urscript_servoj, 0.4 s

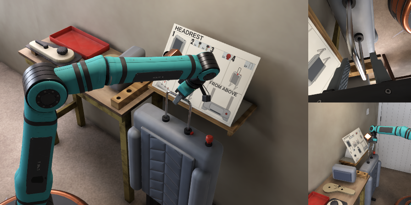R joints 11 9 92 23 92 -120, 709 -33 957, -14 42 -90, -95 -30 1, 40. Camera 27 -893 1864, 42 64 -65, 84 -54 1
servoj([0.1834, 0.1609, 1.5984, 0.3936, 1.6064, -2.0927])
rq_move(163)

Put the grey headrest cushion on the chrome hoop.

servoj([0.1849, 0.1617, 1.5832, 0.3873, 1.6176, -2.0790])
